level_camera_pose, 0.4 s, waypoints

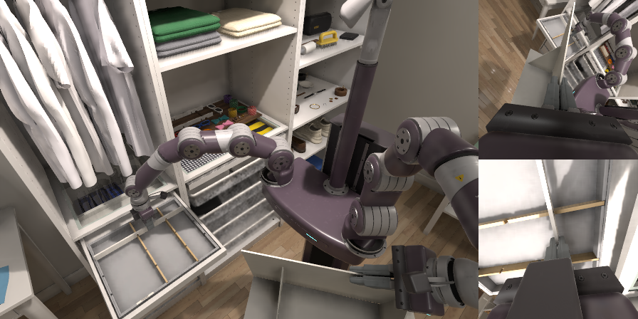R -399 911 715, 0 100 1, -63 -1 78, 5. L 205 497 264, -63 65 42, 17 -41 90, 7. Base. Camera 959, -2 63 78, 100 4 0
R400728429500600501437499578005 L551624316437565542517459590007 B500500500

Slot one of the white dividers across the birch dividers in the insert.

R400734429500600500437500578000 L551624316437565542517459590000
